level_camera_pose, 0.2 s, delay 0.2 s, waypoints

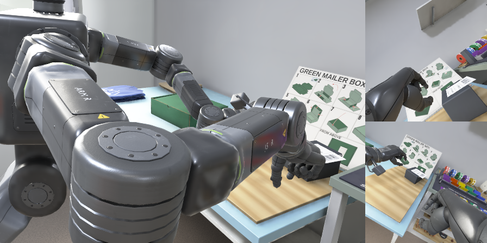R 223 337 605, -3 96 28, 81 -14 57, 14, tips 15 26 124, 15 67 125, 7 44 74, -10 40 66, -21 39 59. L 298 344 929, 76 59 27, -56 81 -20, 11, tips 15 -28 125, 15 -65 125, 6 -44 74, -10 -40 66, -21 -39 60. Base. Camera 1253, 1 34 94, 100 -4 0
R556584401497596528581486557014t500500500i500500500m500500500r500500500l500500500 L575586482576559527444581480011t500500500i500500500m500500500r500500500l500500500 B500500500

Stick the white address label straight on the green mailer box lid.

R556584402497596528581486557014i500501501r500499500l499500500 L575586482576559527444580481011m500501500r500500499 B490433469
